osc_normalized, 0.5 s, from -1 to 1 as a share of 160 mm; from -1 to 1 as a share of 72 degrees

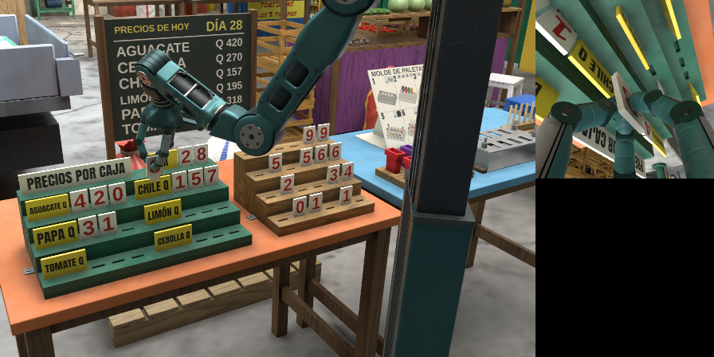R 521 -120 219, 25 8 -97, 33 93 17, 2, tips 0 -7 150, 12 7 152, -6 3 151. Base. Camera 60 1063 709, 14 -91 -39, -99 -16 2

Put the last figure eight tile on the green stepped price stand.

[0.275, 0.368, -0.417, 0.085, 0.070, 0.001, 0.98, 0.000, 0.000, 0.000, 0.000, 0.000, 0.000, 0.000, 0.000, 0.000, 0.000, 0.000, 0.000]
